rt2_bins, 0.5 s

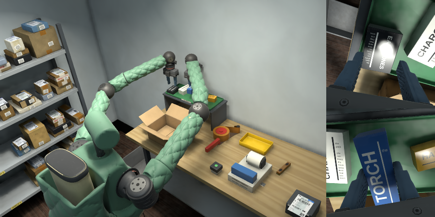R 978 118 238, 0 0 -100, 10 -99 0, 37. L 945 286 238, 0 0 -100, 3 -100 0, 51. Base. Camera -503 -1059 1305, 59 60 -54, 65 -75 -12

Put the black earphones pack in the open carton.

0 128 128 128 128 128 128 183 128 130 120 128 128 130 95 128 128 128
